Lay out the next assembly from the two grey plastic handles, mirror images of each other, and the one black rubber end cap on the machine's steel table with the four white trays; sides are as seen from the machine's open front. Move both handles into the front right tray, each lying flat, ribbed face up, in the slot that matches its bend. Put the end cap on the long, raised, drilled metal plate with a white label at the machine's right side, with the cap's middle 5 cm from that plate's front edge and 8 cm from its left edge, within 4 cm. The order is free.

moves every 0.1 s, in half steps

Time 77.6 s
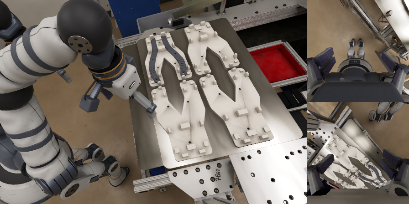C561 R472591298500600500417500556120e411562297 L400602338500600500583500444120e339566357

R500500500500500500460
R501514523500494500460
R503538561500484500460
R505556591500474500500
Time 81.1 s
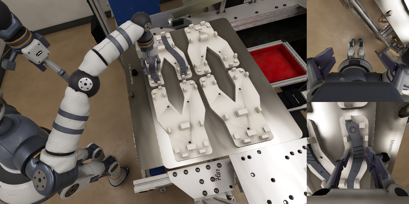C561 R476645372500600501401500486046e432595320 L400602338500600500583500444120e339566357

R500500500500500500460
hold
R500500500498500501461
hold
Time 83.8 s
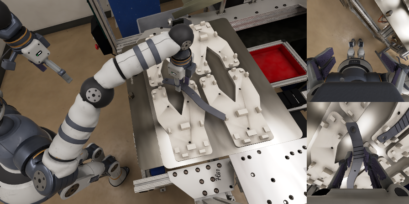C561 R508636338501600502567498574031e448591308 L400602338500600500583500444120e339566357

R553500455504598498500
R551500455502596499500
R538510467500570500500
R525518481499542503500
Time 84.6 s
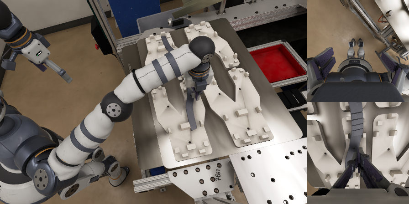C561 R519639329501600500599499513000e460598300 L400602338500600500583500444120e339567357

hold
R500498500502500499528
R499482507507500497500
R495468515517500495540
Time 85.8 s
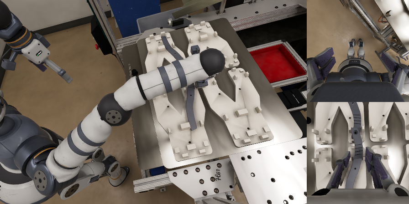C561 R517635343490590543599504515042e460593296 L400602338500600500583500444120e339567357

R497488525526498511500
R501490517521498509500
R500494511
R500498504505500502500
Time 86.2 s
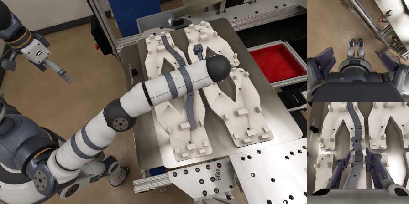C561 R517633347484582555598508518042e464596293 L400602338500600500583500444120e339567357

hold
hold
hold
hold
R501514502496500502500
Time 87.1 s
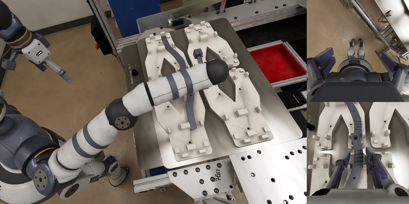C561 R517639347482583553598510517042e464598294 L400602338500600500583500444120e339567357

R500518500
hold
R500504500
hold
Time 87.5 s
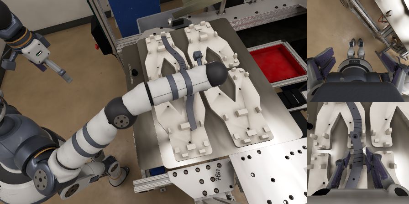C561 R517641347482583553598510517042e463598295 L400602338500600500583500444120e339567357

R500500500500500500460
R500500500500500500460
R500500500500500500460
hold
R500500500500500500462
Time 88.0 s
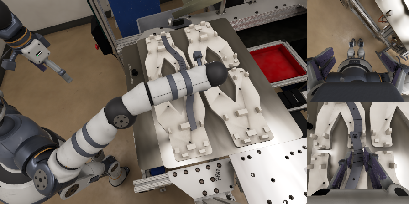C561 R517641347482583553598510517031e463598295 L400602338500600500583500444120e339567357

hold
hold
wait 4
R500480500
R500460496499500498500
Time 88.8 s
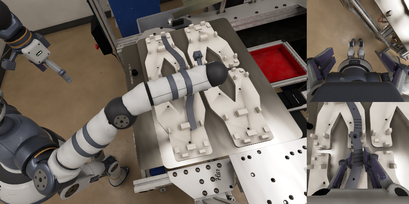C561 R517640347482583553598510517031e463598295 L400602338500600500583500444120e339567357

R502454480500500489500
R502466458500500478500e450426514
R504486431494500470500e430416518
R506504415488500466500
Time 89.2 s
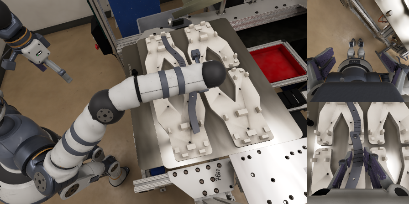C561 R517634342490584553598500517031e455586296 L400602338500600500583500444120e339567356

R506520430489500474500
R504522462492500486500
R501518487
R500510496
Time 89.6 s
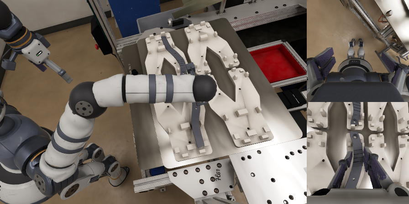C561 R518637331504587549597486518031e449580297 L400602338500600500583500444120e339567357

R500504500
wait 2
R500500500
hold
R500506500
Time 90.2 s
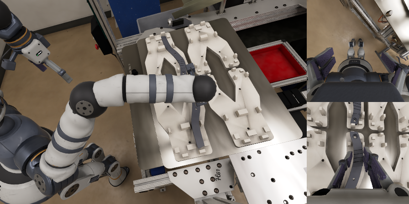C561 R518638330504588548597486518031e449580297 L400602338500600500583500444120e339567357

R501516502
R501524502
R500526500
R500520500499502498500
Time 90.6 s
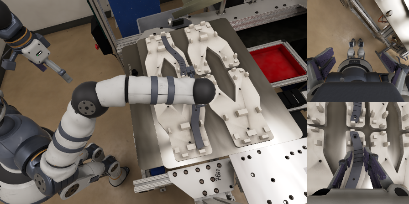C561 R518641331504588548597486518031e450581297 L400602338500600500583500444120e339567357

R500516500
R500510500
hold
hold
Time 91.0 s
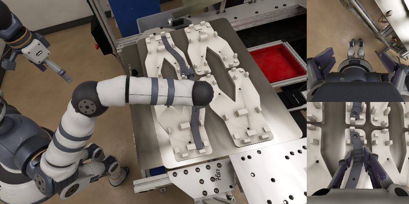C561 R518644331505588548598486517031e449581298 L400602338500600500583500444120e339567357

hold
R500500500500498500515
hold
hold
hold
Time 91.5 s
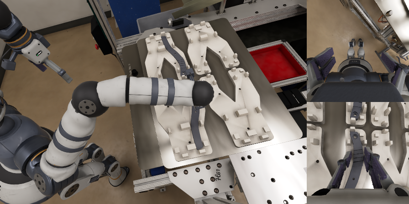C561 R518644331504588548597486517044e449581298 L400602338500600500583500444120e339567357

hold
hold
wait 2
R499464507
R496434521
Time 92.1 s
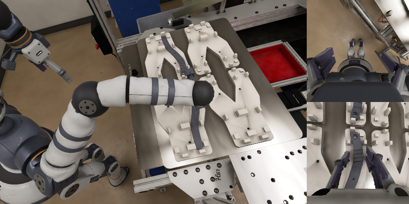C561 R518642331504588548597486518046e449581298 L400602338500600500583500444120e339567357

R489442557
R481478592499500498500
R478502615
R477504618498500496500
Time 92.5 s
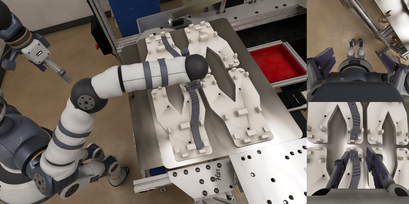C561 R515635347505588547597485518046e447583302 L400602338500600500583500444120e339567357

R475502618
R475502614500500496500
R482504594
R488504570
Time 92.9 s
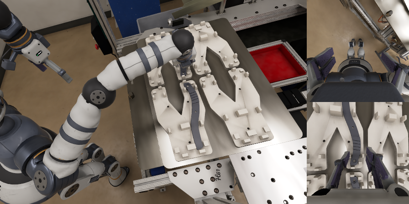C561 R511635368507589546597483518046e449593309 L400602338500600500583500444120e339567356

R493502542
R498502520
hold
R501500502
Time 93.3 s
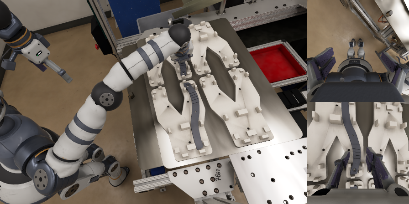C561 R510636374507588546597483518046e451597309 L400602338500600500583500444120e339567357

R501500502
hold
hold
R502516499498500501500
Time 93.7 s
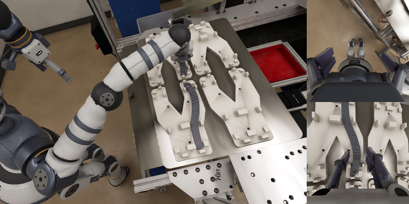C561 R510636374507588547597483518046e451597309 L400602338500600500583500444120e339567357

R502530499495500504500
R500536500
R500532500497500503500
R498522501
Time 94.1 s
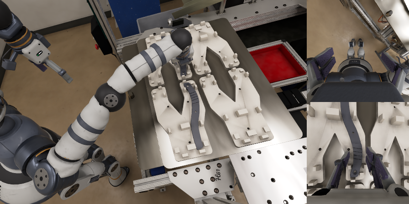C561 R510642374505589545597485518046e453600309 L400602338500600500583500444120e339567357

R500516500498502501500
R500510500
hold
hold
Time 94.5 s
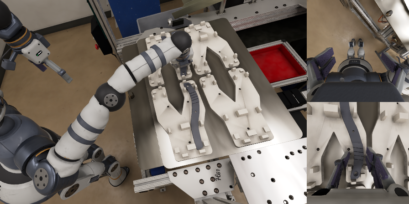C561 R510644374505590544597486517046e452601310 L400602338500600500583500444120e339567356

R502502499500500500460
R502502499500500500460
R500502500500500500460
hold
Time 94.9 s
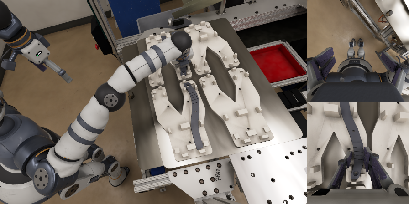C561 R510644374505590544597486517030e452601310 L400602338500600500583500444120e339567357

R501500502500500500467
hold
hold
hold
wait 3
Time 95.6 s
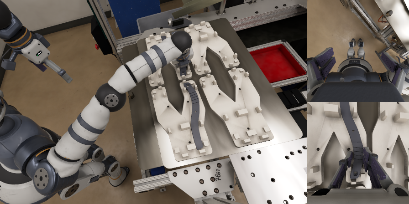C561 R510644374505590544597486518030e453601310 L400602338500600500583500444120e339567357

R500478500501500497500
R496456500505496496500
R474448500507478495500
R448460500505456496500e476464504
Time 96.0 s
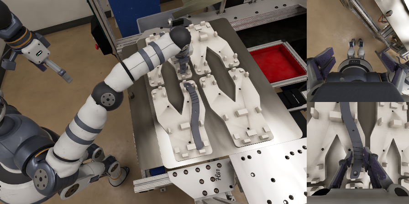C561 R508638374504588547596484523030e451597309 L400602338500600500583500444120e339567356

R425478496501436497500e475472508
R416492489498426501500
R412502480499420503500
R414498470499418503500
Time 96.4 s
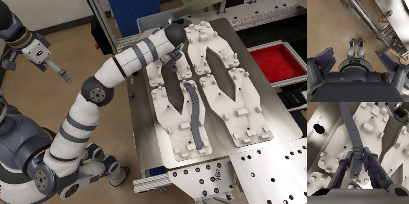C561 R493635372483588544574482564030e446592310 L400602338500600500583500444120e339567357

R419500462496418502500
R427500454496418502500
R434502445496418502500
R445502438496418502500e486500508
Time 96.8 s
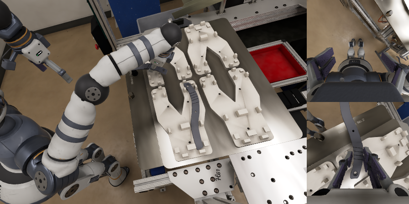C561 R479635365465588531535482592030e443589310 L400602338500600500583500444120e339567357

R453500433496418500500e489498509
R463500431496416500500e494494502
R475502428496416502500e500492494
R486496428498416501500e495490498
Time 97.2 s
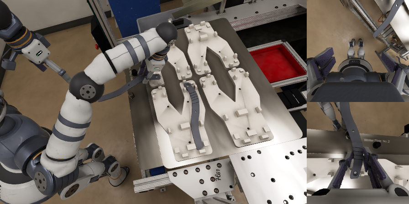C561 R470635352455589506479483596030e441586310 L400602338500600500583500444120e339566356

R497504430496416500500
R509500432497414497500
R520500438497416497500
R528500441497416499500
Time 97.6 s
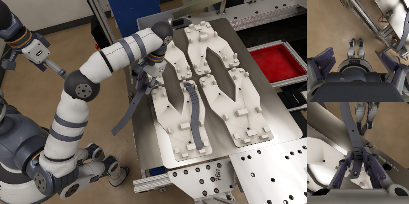C561 R471635337462590477425484564030e438585311 L400602338500600500583500444120e339567357

R536500451497416499500
R543500458497414499500
R552500468498414496500
R554502478498418496500
